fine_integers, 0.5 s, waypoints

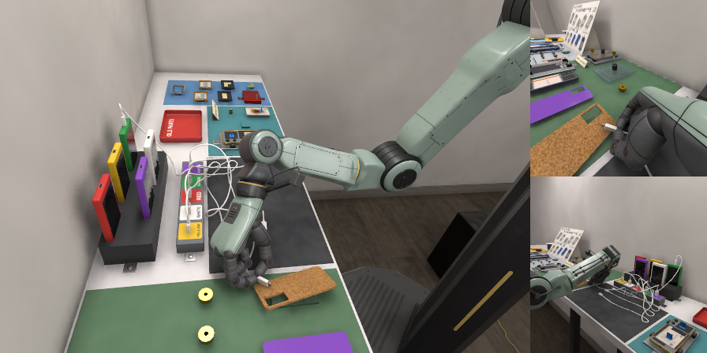R 298 540 2, -50 2 -86, 16 99 -7, 0, tips 22 44 129, 25 63 131, 8 53 81, -13 49 73. Base. Camera 107 832 532, 44 -66 -61, -79 -61 9
29773,53994,248,-2318,-26044,299,0,2189,4442,12901,2506,6324,13109,830,5282,8133,-1345,4859,7254,0,0,0

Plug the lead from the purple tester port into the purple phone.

29775,54012,954,-2320,-26048,300,0,2288,5143,12598,2595,5626,12724,834,5388,7644,-1348,5071,6789,-16,-1,3
